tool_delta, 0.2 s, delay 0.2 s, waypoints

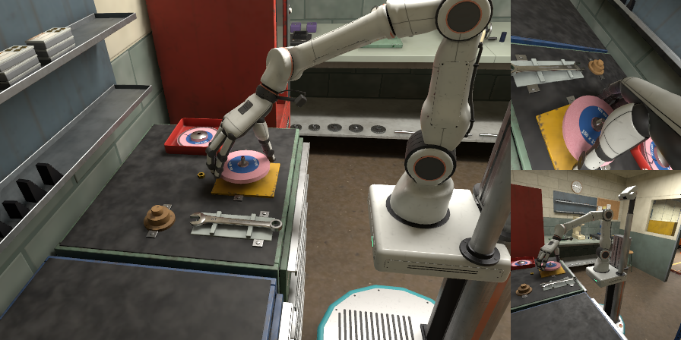R -56 613 905, -1 100 0, -91 -1 -41, 136, tips 21 -10 177, 31 158 172, 6 159 172, -17 153 171, -39 148 145. Base. Camera 667, -3 57 82, 100 5 0

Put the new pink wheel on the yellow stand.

R500500470499501501500t500498500i500504497m500505497r500505497l500502498 B500500500
